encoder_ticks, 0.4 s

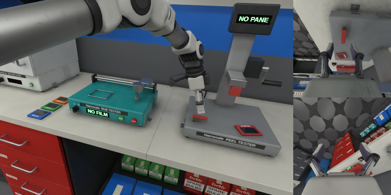R joints 131 0 64 0 -66 0, 680 -247 278, 0 0 -100, 0 100 0, 96. L joints 112 21 51 12 -52 -71, 738 414 136, 23 -23 -95, 69 72 -1, 50. Torso joints 762. Camera 271 15 461, 43 78 -46, 88 -47 4
3536,2047,2779,2047,1294,2049,96,3323,2288,2628,2185,1459,1244,50,762

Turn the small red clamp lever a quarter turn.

3535,2047,2777,2048,1292,2049,96,3252,2281,2576,2233,1473,1200,50,762
